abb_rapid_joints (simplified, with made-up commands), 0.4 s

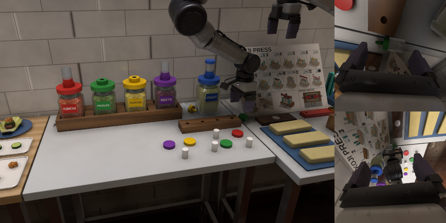R joints -28 -1 -38 137 -19 -114 -53, 160 -61 350, 0 1 -100, -98 17 1, 94. L joints 26 20 -104 85 23 -61 -8, 189 63 75, 0 0 -100, 98 -19 0, 92. Torso joints 701. Base. Camera -529 792 515, 79 -43 -44, -47 -88 0
T_ROB_R: MoveAbsJ [-27.5,-1.1,-38.2,137.2,-18.7,-114.4,-53.4], v10, fine, tool0;
T_ROB_R: g_MoveTo 94.0;
T_ROB_L: MoveAbsJ [25.8,20.3,-104.5,85.1,23.1,-61.0,-8.1], v10, fine, tool0;
T_ROB_L: g_MoveTo 91.8;
Set_torso [700.8];
Set_base [0.0,0.0,0.0];

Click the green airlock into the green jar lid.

T_ROB_R: MoveAbsJ [-27.6,-1.0,-38.1,137.3,-18.7,-114.4,-53.4], v10, fine, tool0;
T_ROB_L: MoveAbsJ [25.0,19.2,-104.5,82.2,22.8,-59.5,-8.5], v30, fine, tool0;
Set_base [0.1,0.1,0.0];
